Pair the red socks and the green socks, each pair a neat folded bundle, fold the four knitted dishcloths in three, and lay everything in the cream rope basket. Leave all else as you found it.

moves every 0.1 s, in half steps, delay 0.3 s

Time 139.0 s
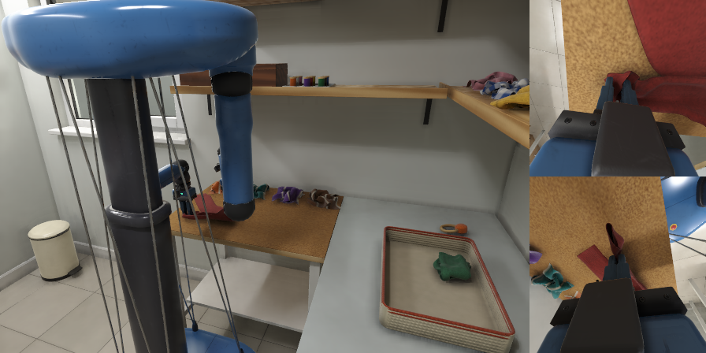C521 R468646553508599512443514419004e479609471 L408672582505600499596495473018e374609509

L508504497496500493493
L511506494497500492500
hold
hold
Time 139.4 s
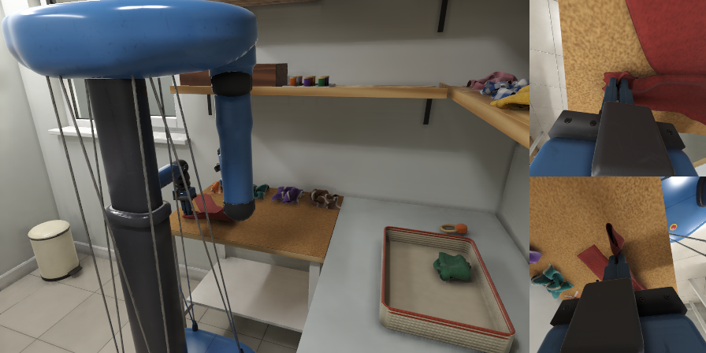C521 R468646553508599512443514419004e479609471 L409672582507600499596493473007e374609509

R503500500499498501500 L508504494
hold
R503500500500500500500 L508502494
L510500493
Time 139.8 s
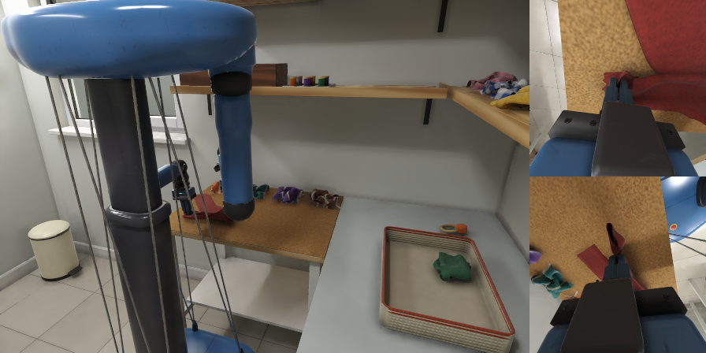C521 R468645553508599512444514419004e479609471 L409672582509600499596491473007e374609509

L508498494
L508498494
L508498494497500497500
hold
hold
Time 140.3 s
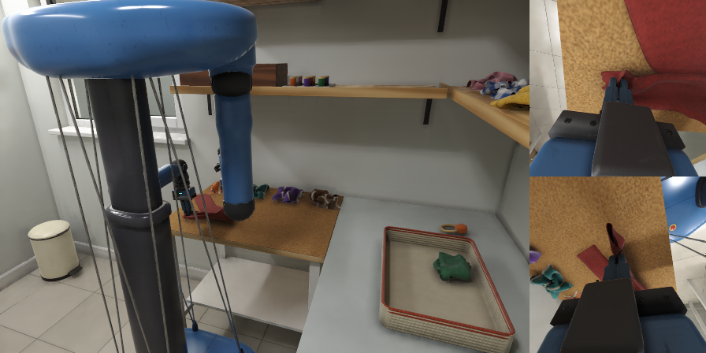C521 R468646553508599511444514418004e479609471 L409672582509600498596491473007e374609509

L510490496499498499500
L511482494499494501500
L511480497500494503490
L510480498502494504500
L508478500502494504500
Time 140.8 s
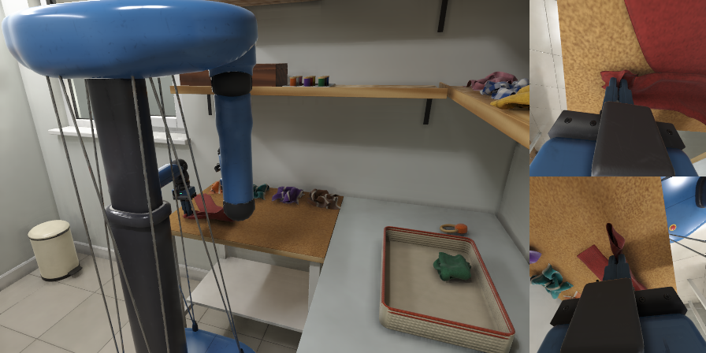C521 R468646553508599511444514418004e479609471 L409671582509600498596491473006e374609509

L510478498500494503500
L513476498500494503500
L516472498500494503500
L517470500501494501500
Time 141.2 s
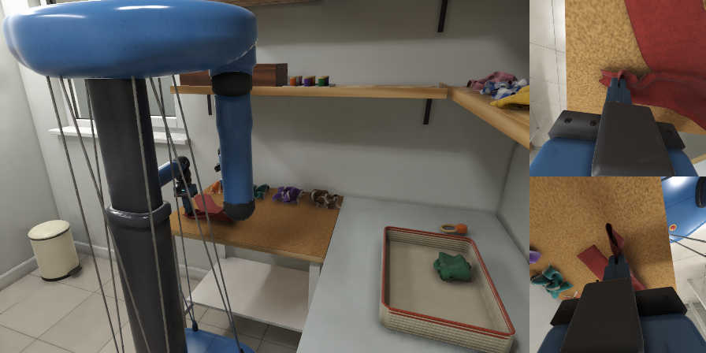C521 R468646553508599511444514418004e479609471 L410668582504600499598495478002e374609509

L517470500501494501500
L514474500
hold
hold
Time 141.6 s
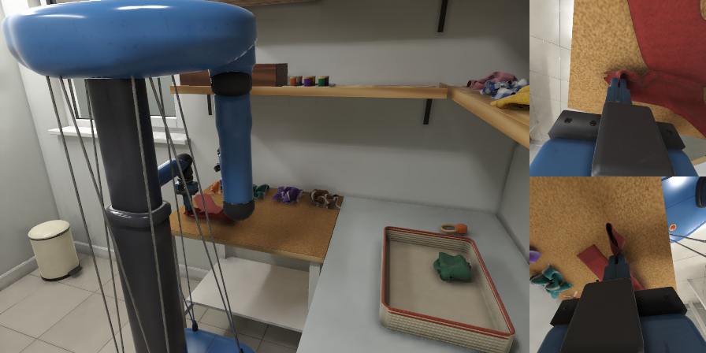C521 R468646554508599511444514418004e479609471 L410665582500600499599500483002e374609510

hold
hold
L506480500
L499480501
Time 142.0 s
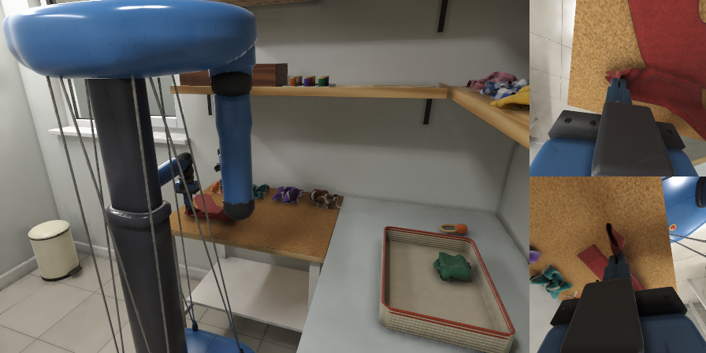C521 R468646554508599511444514418004e479609471 L411664581499600499599501485002e374609511

L496480502
L494482500
L496482499
L500482500
L503484500
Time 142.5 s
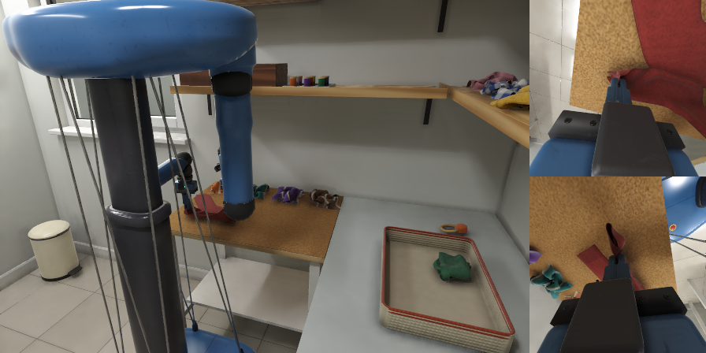C521 R468646554508599511444514418004e479609471 L409664582499600499599501485002e374609510

L503484500
hold
L504482498
hold
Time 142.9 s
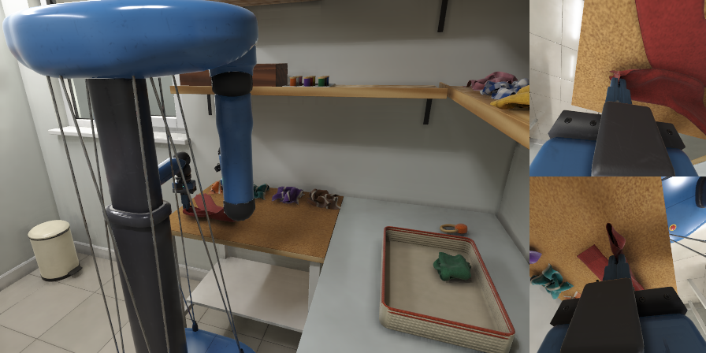C521 R468646554508599511444514418004e479609471 L408663582500600499599500485002e374609509

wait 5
L504482501
hold
hold
L504480498
hold
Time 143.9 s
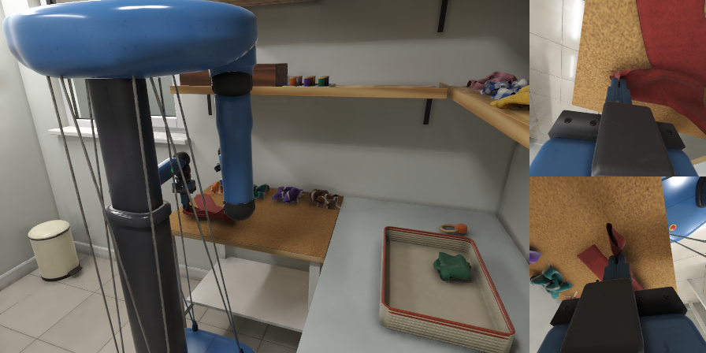C521 R468646554508599511444514418004e479609471 L408663582500600499599500485002e374609509

L506482500
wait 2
R499498499 L499488501
R494496500 L493494502
R493496502 L490496502
R493498502 L487500502
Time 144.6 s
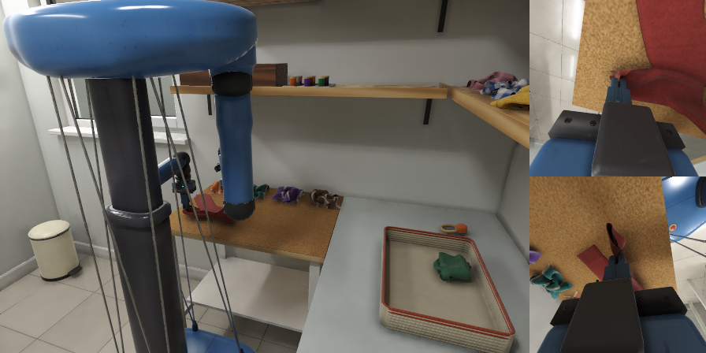C521 R468646554508599511444514418004e479609471 L408663582500600499599500485002e374609509

R492500503 L487504502
R492498503 L487506502
R492498503 L486508503
R492498503 L486510503
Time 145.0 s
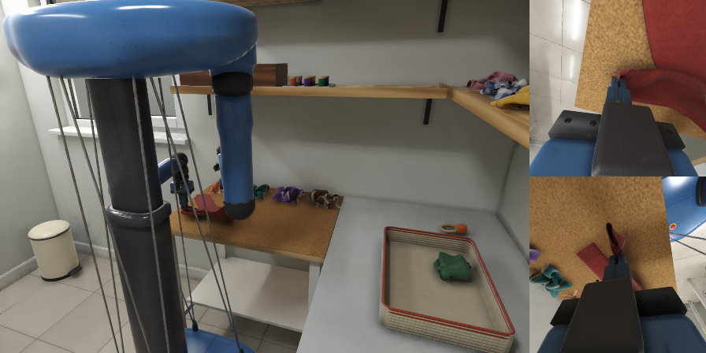C521 R467645554508599511444514418004e479609472 L405664582501600500599499485002e374609509

R492498503 L487510502
R492496503 L487510502
R492496503 L487510502
R493498504 L487510502
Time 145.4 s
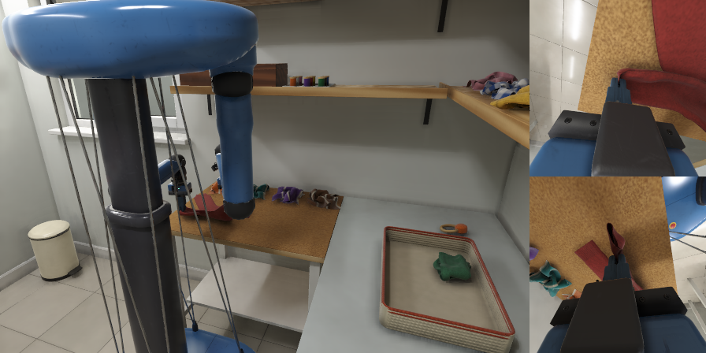C521 R465645555508599511444514418004e479609474 L402667583501600500599499485002e374609508

R493498504 L487510502
R492498503 L489508503
R492498503 L489506503
R492498503 L489504503
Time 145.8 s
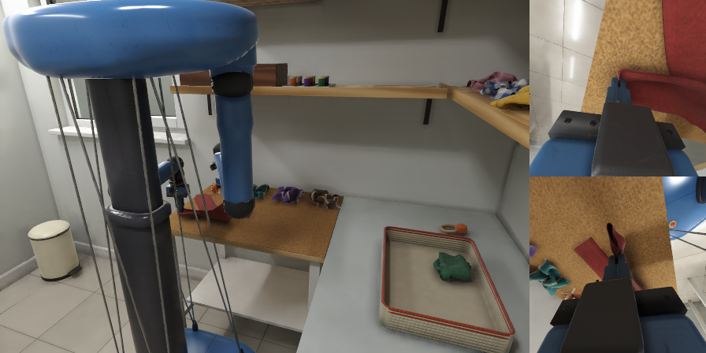C521 R463645556508599512444514418004e478609475 L400669583501600500599499485002e374609508

R492498503 L487502502
R490498504 L487502502
R490498504 L486502503
R492498503 L484500502
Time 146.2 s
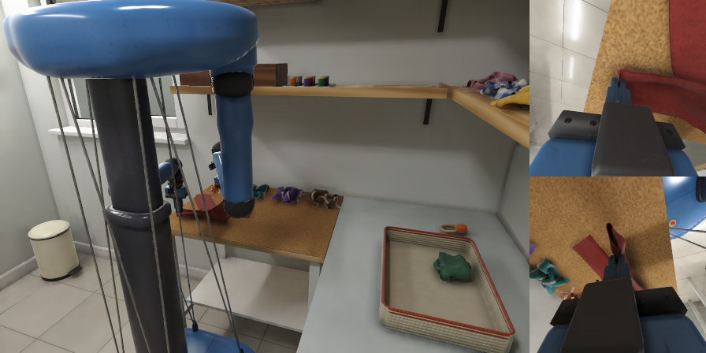C521 R461645557508599511444514418004e478609476 L398670584501600500599499484002e374609508

R493498502 L484500502
L483502503
L483500503
L483500503
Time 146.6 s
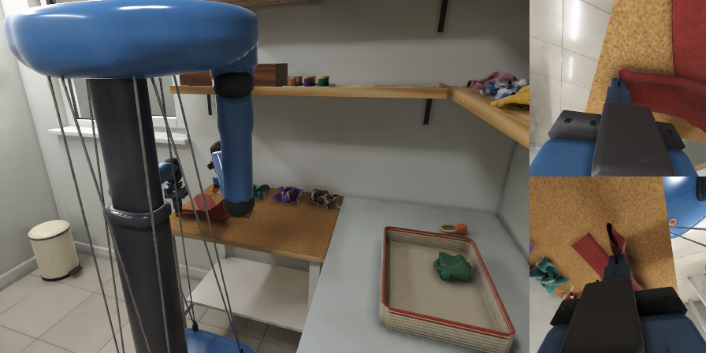C521 R460644557508599511444514418004e478609477 L397671584502600500599498484002e374609507

hold
hold
L489500500
hold
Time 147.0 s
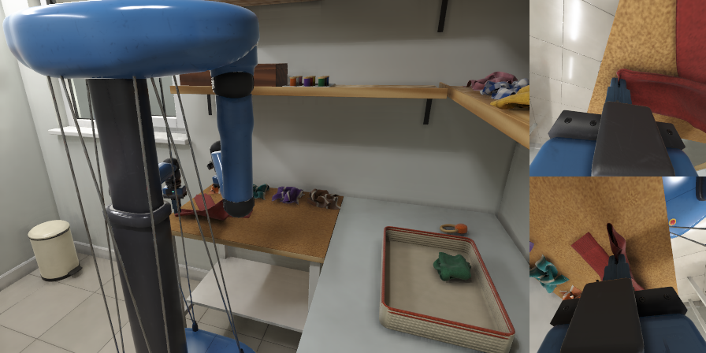C521 R460644557508599512444514418004e478609478 L396671585502600500599498484002e375609507

hold
hold
R496498502
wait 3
R497498500 L487500502
L483502503
L483502503
L483502503
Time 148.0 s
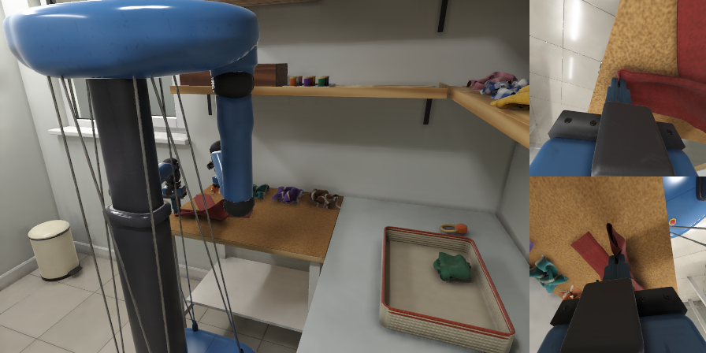C521 R459644558508599512444514418004e477609478 L396671585502600500599498484002e374609507

L483502503
L483502503
L484502502
L484502502
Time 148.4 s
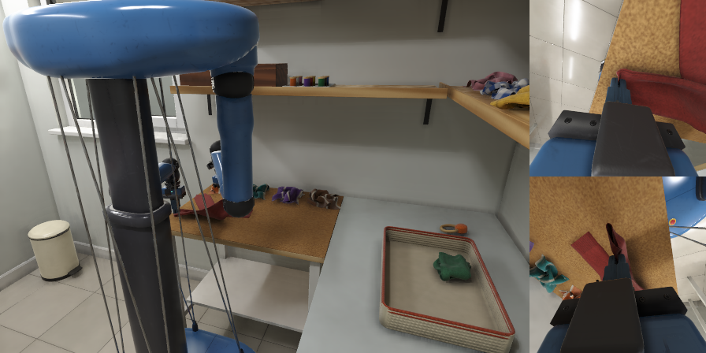C521 R459644558508599512444514418004e477609478 L395671585502600500599498484002e375609507

hold
hold
hold
hold
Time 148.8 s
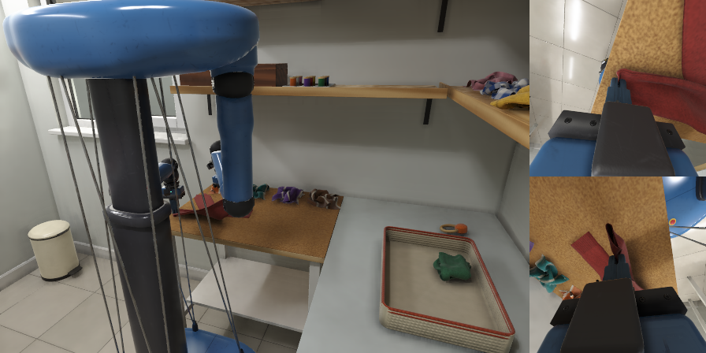C521 R459644558508599512444514418004e477609478 L394671585502600500599497484002e375609507

hold
R492500503 L486502503
R487500505500498500500 L482502505
R486498506 L479502505
R486498506500498500500 L479502505
R486500506 L479502505
R486500506500498500500 L479502505
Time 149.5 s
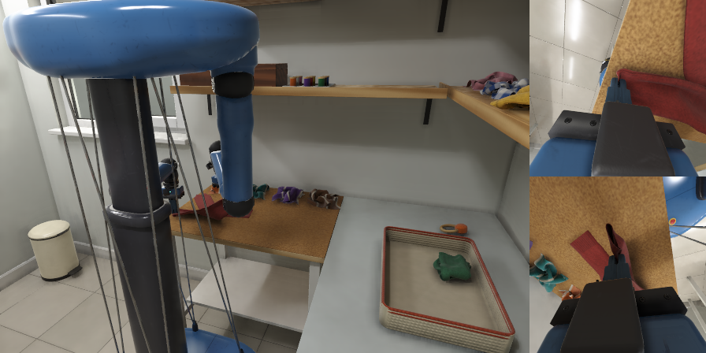C521 R458644558507599512444514418004e477609478 L393671585502600500599497484002e375609507

R486498506500496500500 L479502505
R486498506 L479502505
R486500506 L478502506
R486500506500498500500 L476502508
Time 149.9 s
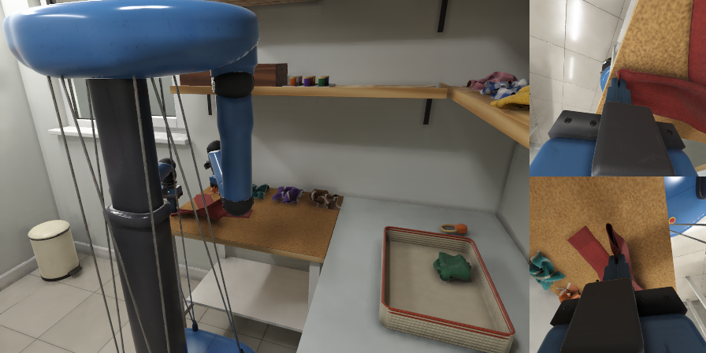C521 R456644559507599512445514417004e477609480 L391671586503600500599497484002e375609508

R486500506 L476502508
R486498506500498500500 L475502506
R486498506499496499500 L473502508
R486500506 L473502508
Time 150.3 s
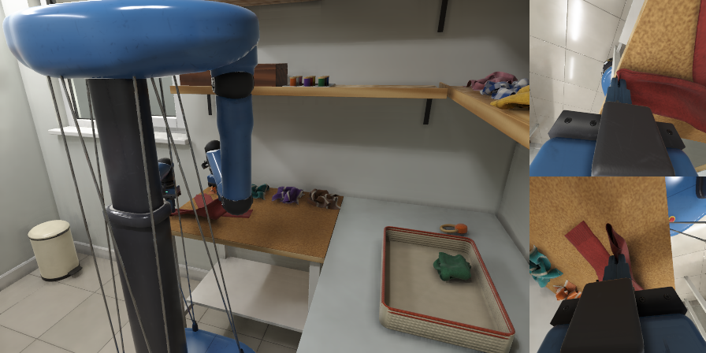C521 R453644560507599512447514416004e476609482 L388671587503600499599497484002e375609508

R486500506500498500500 L472500509
R486500506 L472500509
R486498506500498500500 L475502509
R489498506 L478502506
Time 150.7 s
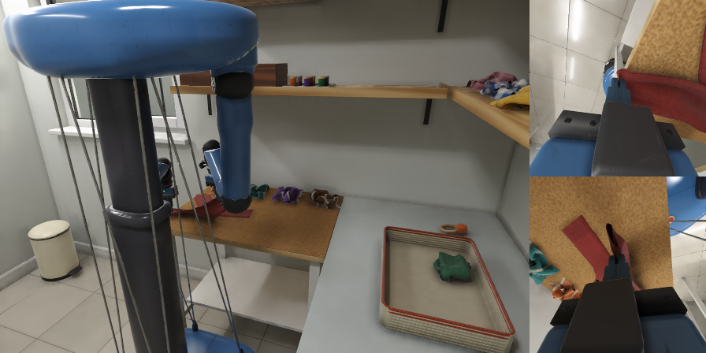C521 R451644561507599512449513415004e475609484 L386671587503600499599497484002e376609508

R489500506500498500500 L478500506
R487500505500496500500 L480498506
R489500503 L486498506
R490500504500498500500 L487500505
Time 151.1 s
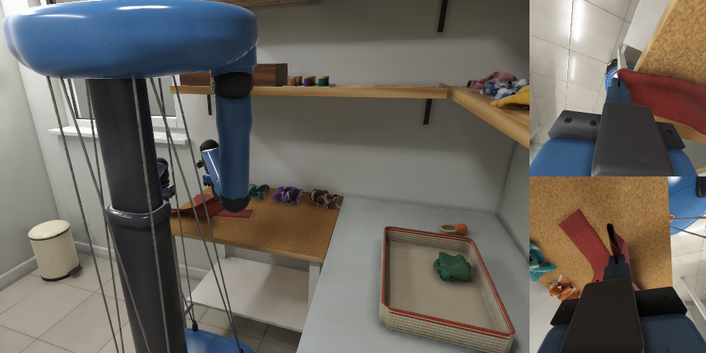C521 R448644563507599512450513415004e474608485 L380672589501600500599499485002e376609509

R490498504 L489500503
R489498506500498500500 L489500503
R489500506 L492500503
R490500504500498500500 L494500503
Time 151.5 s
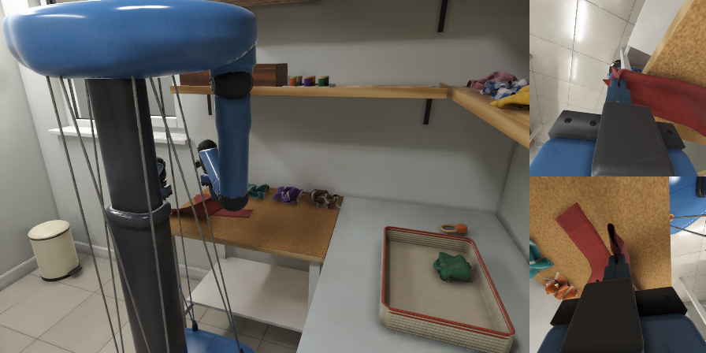C521 R445644564507599512452513413004e473608487 L377671590500600500599500485002e376609510

R489500503500496500500 L494498503
R489500503 L496498502
R494498503
R499498501
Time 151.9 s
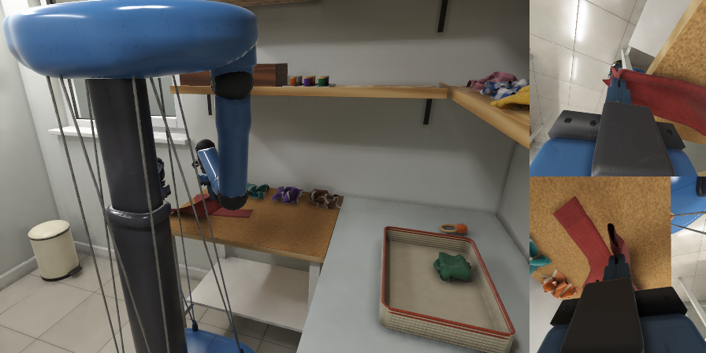C521 R443644565506599512453513413004e472608489 L375672591500600500599500485002e376609511

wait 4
R503500500
hold
hold
hold
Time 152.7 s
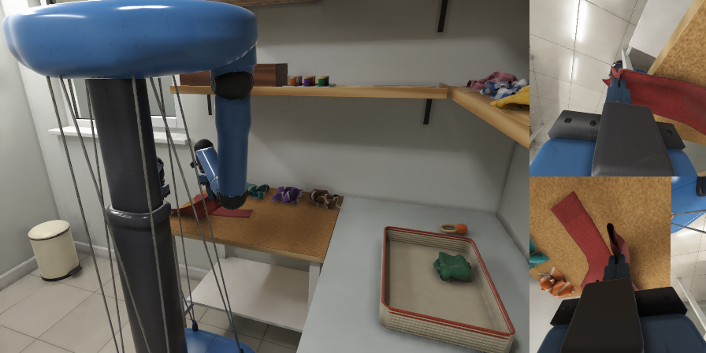C521 R442644566506599512454513412004e472608490 L375671591500600500599500485002e376609511

R501498499 L500490500500496500500
R503496497 L501482501500492500500
R504496498 L503478503500490500500
R504496498 L503478503500488500500
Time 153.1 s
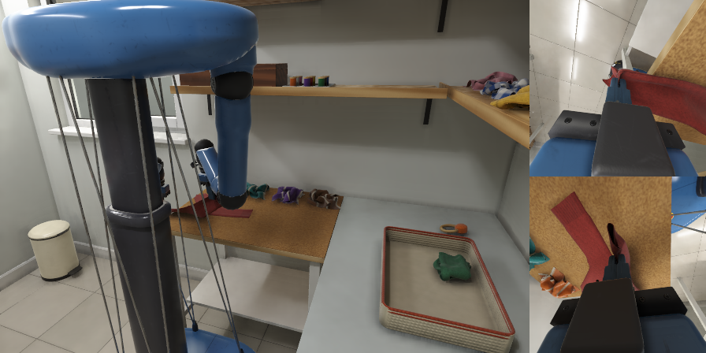C521 R442644566506599512454513412004e472608489 L375671591500600500599500485002e376609511

R504496498 L504478501500488500500
R504496498 L506478503500488500500
R503496497501502499500 L506478506498484496500
R504496496501504499500 L509476505497480492500
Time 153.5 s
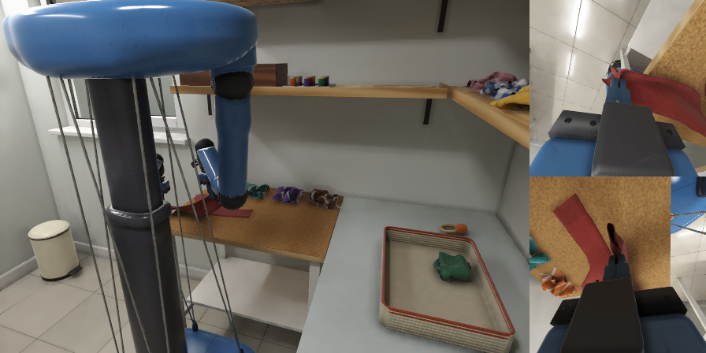C521 R443643565506599512454513412004e472608489 L375666591500600500600500493002e376609511

R506494497500504500500 L509476505496478490500
R506494497499506501500 L510476507496476490500
R506496497500506500500 L512476508497476492500
R506496497500506500500 L514476508498476490500
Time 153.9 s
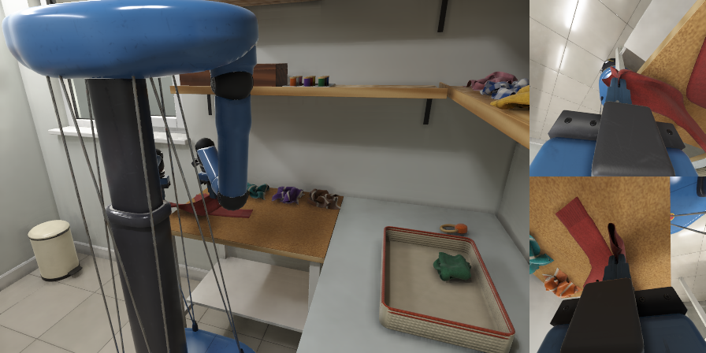C521 R444643565507599512453514413004e472608488 L377662592503600499600497504002e376609513

R506496497500506500500 L516476509497476489500
R508496497500506500500 L517476508497478489500
R508496497500504500500 L519476509497478489500
R507494496500504500500 L520476511496476490500
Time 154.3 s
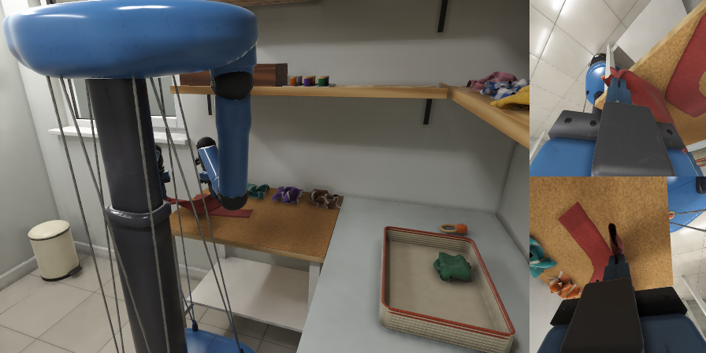C521 R445642564507599512449514415004e473608488 L379657594511599498597490522002e376609516

R507494496500506500500 L520476514496476490500
R508496497500506500500 L522474512497478489500
R508496497500506500500 L524474512498476490500
R510494496500506500500 L526476513497476492500
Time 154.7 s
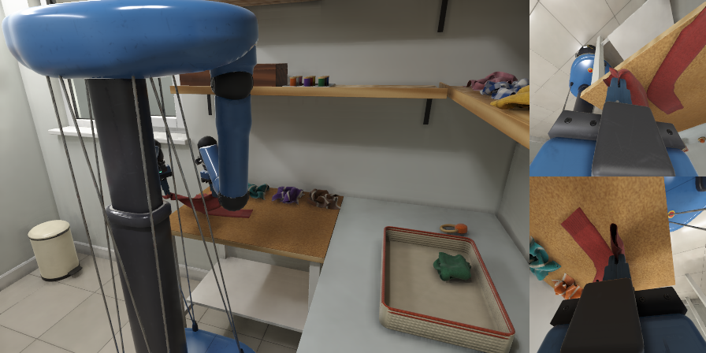C521 R447640563507599512445514418004e473608488 L384651597520598498589483542002e376609519

R510494496500504500500 L527474515497478489500
R510494496500504500500 L529474516497478489500
R510494496500506500500 L529474516497476489500
R510496496499506499500 L529474516497476489500
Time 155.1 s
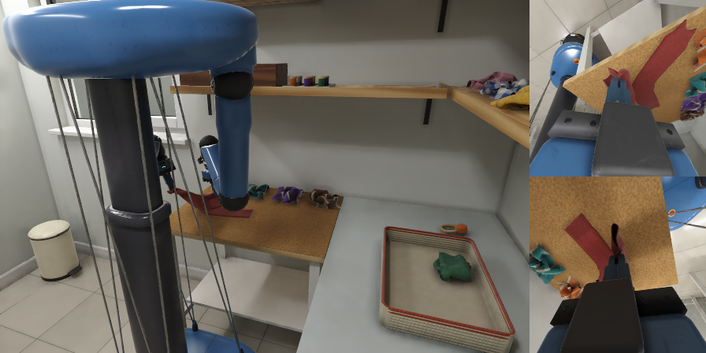C521 R449639563508599511441514420004e474608487 L389645600527596500579477557002e376609522

R510496496499506499500 L532474516497476489500
R510494496500506500500 L532474516497478492500
L520484511498488496500
L506494503500496497500
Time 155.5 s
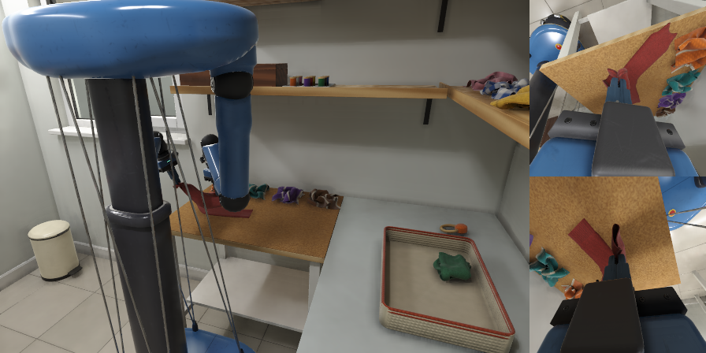C521 R451638562509599510438514422004e474608486 L396639603535594503565473571002e376608525

R500500500 L500500500
hold
hold
hold
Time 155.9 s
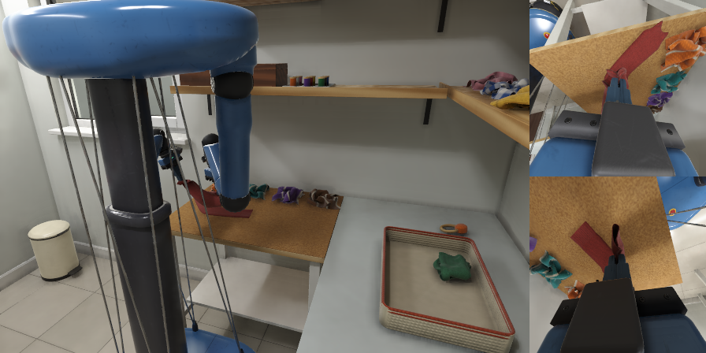C521 R452638561509599510437513424004e474608486 L399637605538592505558472576002e376608526

hold
hold
hold
hold
R497508497 L498506496499498504500
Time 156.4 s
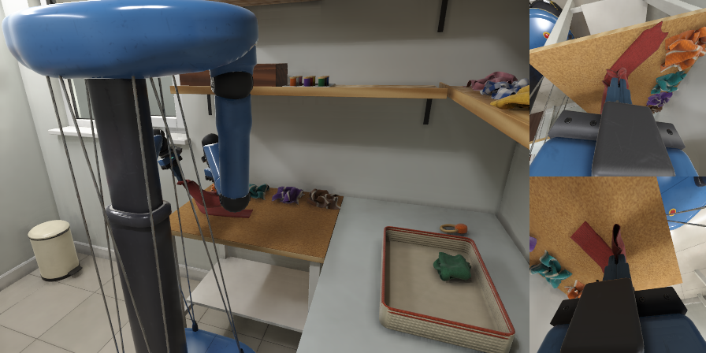C521 R452638561509599510437514424004e474608486 L399637605538592505558472576002e376608526

R496514496499500501500 L497514494496496507500
R496516496497500503500 L497516494496494507500
R497514497497500503500 L498516496496494507500
R497514497497500503500 L498516496496496507500
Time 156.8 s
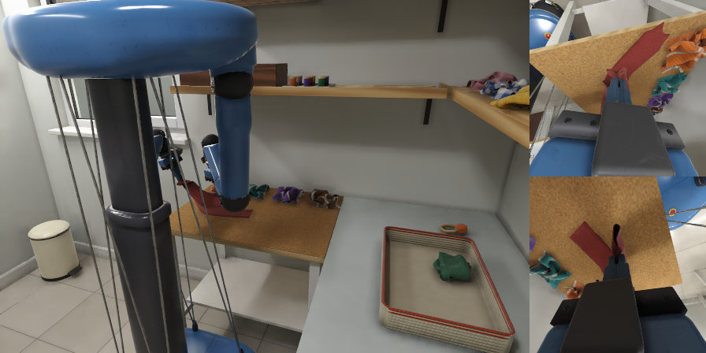C521 R452639561509599510437513424004e474608486 L399638605536593505558473577002e376608526

R499514499 L500514497496496507500
R499514499499500501500 L500512500497494509500
R500512500497500503500 L501512501497494509500
R503512506497500503500 L504514504496488510500
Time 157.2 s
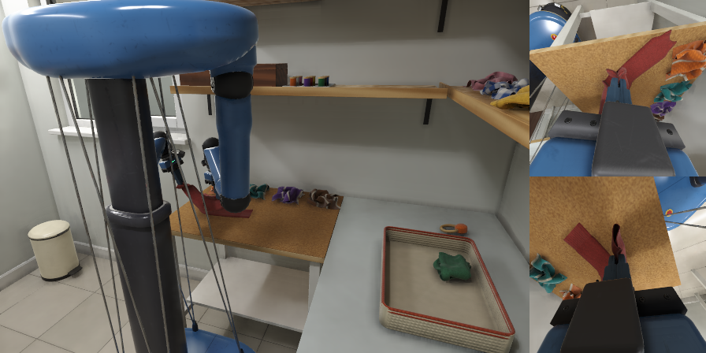C521 R451642560507599508437511423004e475608485 L399641604532595503557479580002e377608525

R509510511497500503500 L507512510496480510500
R516510518496500502500 L513510518497478511500
R519510524496500502500 L518512525496476513500
R522510526497500503500 L521512528496476513500
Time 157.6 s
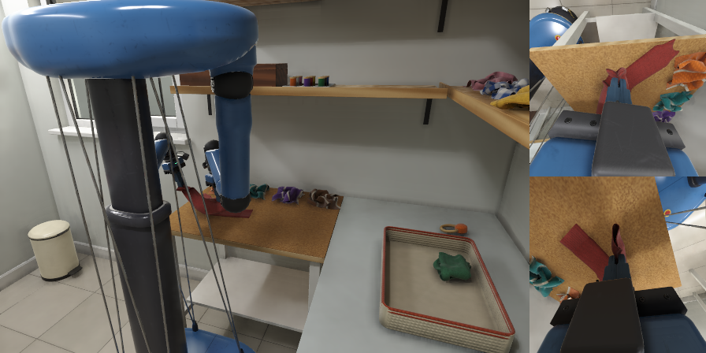C521 R451645561505600506437508423004e475608485 L399645604524597502551485585002e377608526

R522512526497500503500 L521512528497478511500
R520514525497500503500 L519514526497476511500
R520516525497500503500 L518516525496474510500
R522518526 L519518526496474510500
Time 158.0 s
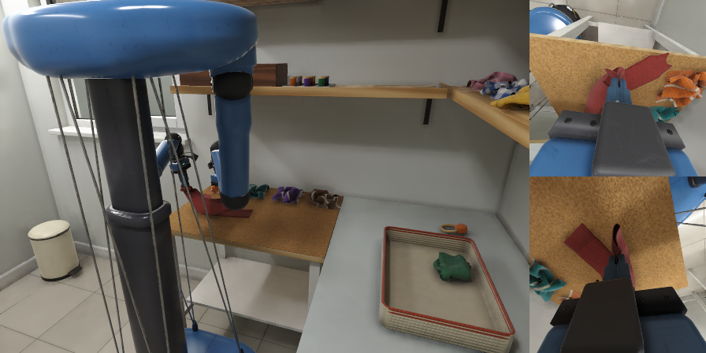C521 R455648566503600504436505423004e474608489 L403647609515599503538492592002e379607531

R522520526499500501500 L518520528496474510500
R522520526499500501500 L518522528497474509500
R520522525499500501500 L519522526497474509500
R522524526499500501500 L518524525497474506500
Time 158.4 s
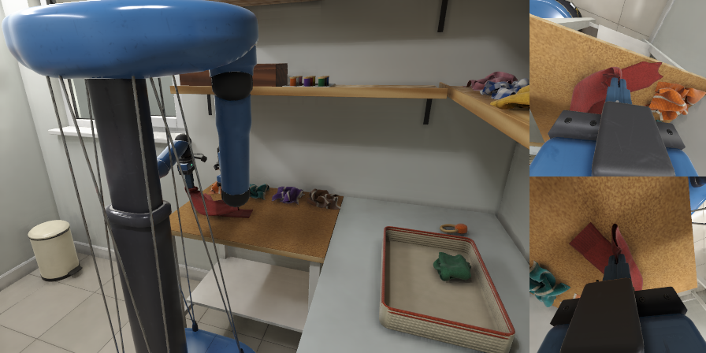C521 R460652572501600501436502423004e474607494 L407651616505600501518498598002e383605538

R522526526 L518526525500474503500
R520528525 L518528525503476500500
R519530524 L518526522501476499500
R519528521 L515526519500476500500
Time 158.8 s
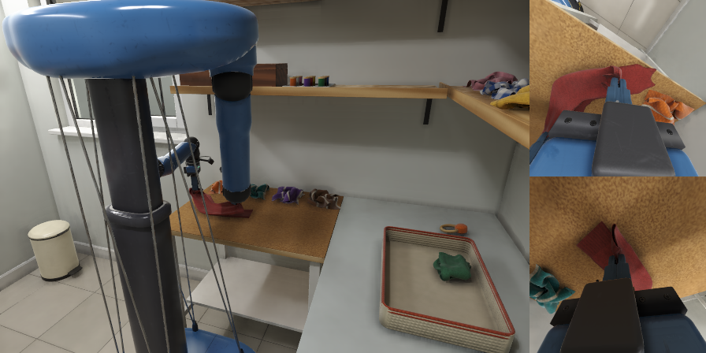C521 R465657577500600500436500423004e475606499 L411656621500600499500501600002e386603545

R516524518 L512524517500478500500
R512520514 L510520515501482499500
R509518511 L507516513501486499500
R507516510 L507514510500488500500
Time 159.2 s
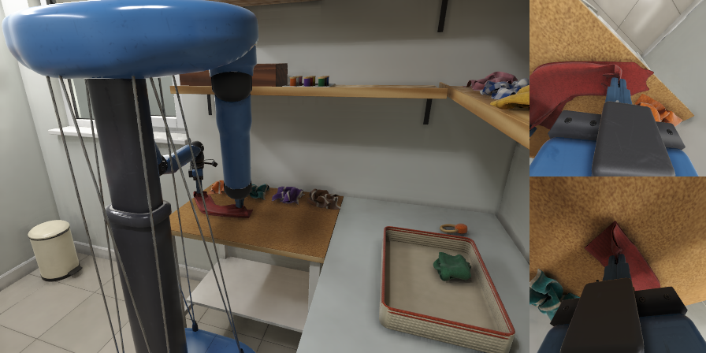C521 R470664583500600500436500423004e476605503 L415663627499600500480500598002e389600551

R506514506 L504512507500488500500
R504512504 L503510506500488500500
R503510503 L502508504500488500500
R501506501
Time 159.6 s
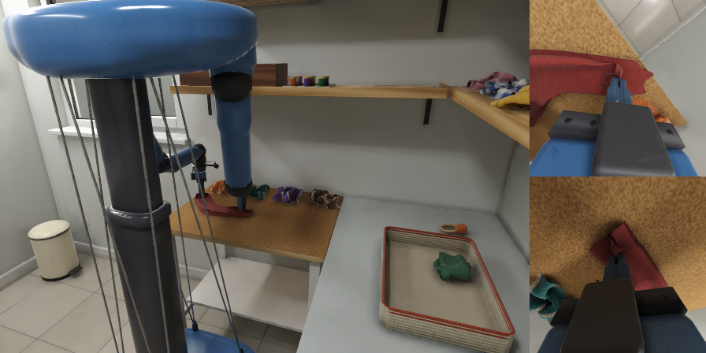C521 R472668586500600500436500423004e476604506 L417667629500600500469500595002e390598554

hold
L500500500
hold
hold
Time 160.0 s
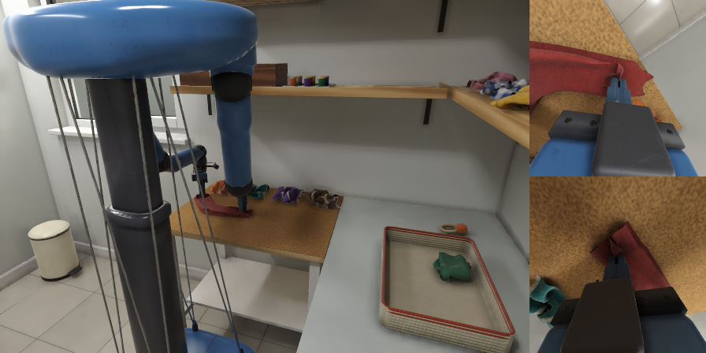C521 R472670586500600500436500423004e476604507 L417669630500600500463500593002e391597556

R500500500500500500504
R500498500
R500498500500500500510
R500498500
R500498500
hold
R500498500500500500508
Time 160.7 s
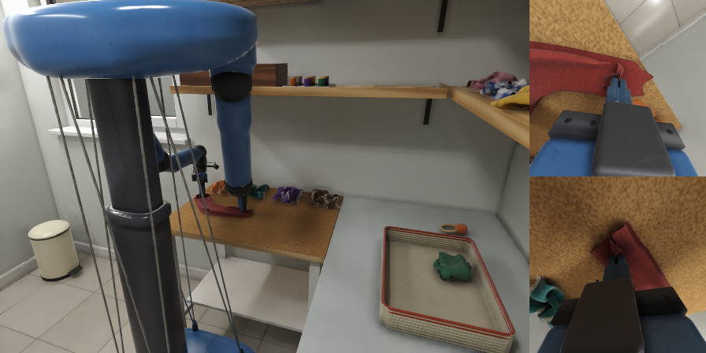C521 R472670586500600500436500423008e476604507 L417669630500600500463500593002e391597556

hold
hold
R503498503
R506498508
